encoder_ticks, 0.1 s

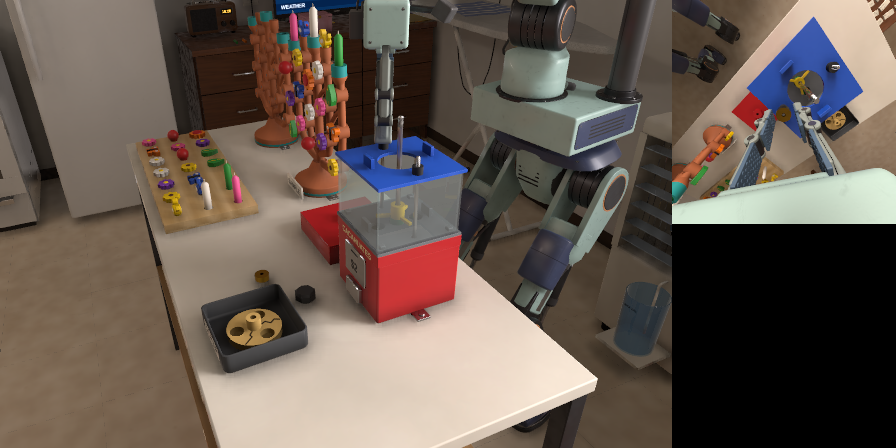R joints -17 24 -4 88 2 67 50, 534 127 276, 1 0 -100, 61 79 1, 35. Torso joints 309. Base. Camera 1033 771 578, -46 -73 -51, -84 55 -3
1854,2326,2005,3050,2065,2809,2622,35,309,0,0,2048

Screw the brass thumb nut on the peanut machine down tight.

1900,2326,2063,3048,2044,2810,2334,35,309,0,0,2048
